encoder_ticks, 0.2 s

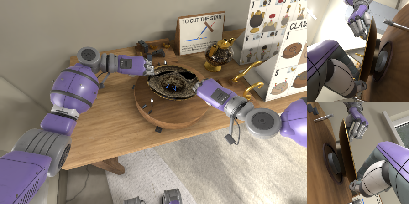R joints 97 82 -125 133 -59 -43 88, 425 -227 103, 74 -8 -67, 50 72 47, 0, tips 18 41 124, 17 53 124, 7 45 62, -10 43 55. L joints 61 9 -27 70 95 -75 -111, 536 -72 103, 32 -67 -67, 51 72 -47, 0, tips 18 -38 124, 17 -51 124, 6 -45 63, -10 -43 56. Torso joints 441. Base. Head -10 58. Camera 150 -12 510, 52 -9 -85, -18 -98 0
3156,2978,622,3560,1379,1558,3045,0,18,41,124,17,53,124,7,45,62,-10,43,55,2745,2149,1740,2841,3125,1199,780,0,18,-38,124,17,-51,124,6,-45,63,-10,-43,56,441,0,0,2048,1933,2708

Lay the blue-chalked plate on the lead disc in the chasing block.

3134,2957,617,3545,1348,1518,3037,0,17,78,103,23,20,103,7,45,62,-10,44,55,2730,2149,1747,2845,3127,1207,736,0,17,-74,104,24,-20,103,6,-45,62,-10,-43,56,441,0,0,2048,1933,2707
